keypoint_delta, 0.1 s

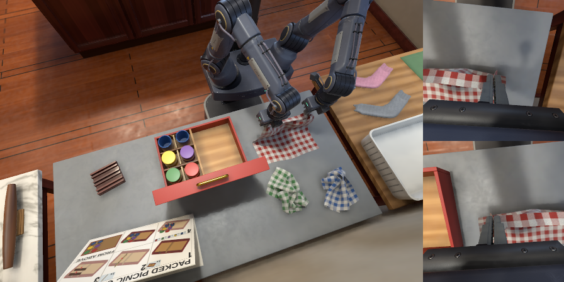R 216 802 405, -5 99 13, 95 0 30, 2. L 399 802 462, -4 99 13, 95 0 30, 2. Base. Camera 1730, -2 93 38, 100 2 0

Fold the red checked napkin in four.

R500499499505500500497500498 L501499498495500499504500502 B500500500
